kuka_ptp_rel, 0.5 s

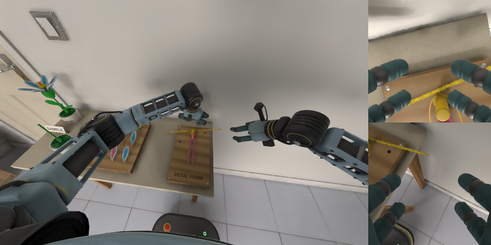R joints 44 71 -46 135 -119 66 -58, 468 -188 119, 54 29 -79, 46 -89 0, 60, tips 19 -38 131, 19 38 131, -19 38 131, -19 -37 131. L joints 68 15 -70 82 -129 86 -45, 571 14 48, 34 -7 -94, -25 -97 -2, 38, tips 19 27 111, 19 -27 112, -19 -27 111, -19 27 111. Torso joints 605. Base. Head 7 48. Camera 131 9 523, 66 8 -75, 12 -99 0

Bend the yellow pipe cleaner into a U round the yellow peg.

R: GRIP(60.5)
L: PTP_REL {A1 -2.57, A2 -3.49, A3 -2.17, A4 -4.57, A5 -6.41, A6 -0.12, A7 14.75}
L: GRIP(37.4)
